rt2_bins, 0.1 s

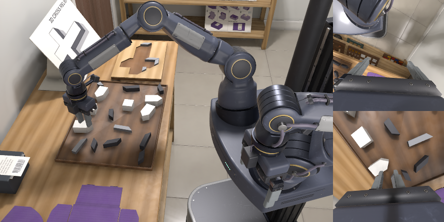R 616 -250 74, -1 0 -100, -70 72 0, 29. L 230 279 296, 0 0 -100, 0 100 0, 110. Base. Camera 534 646 930, -18 -70 -69, -97 26 -1

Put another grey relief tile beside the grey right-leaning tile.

0 137 141 127 128 127 135 187 128 128 128 128 128 128 0 128 128 128
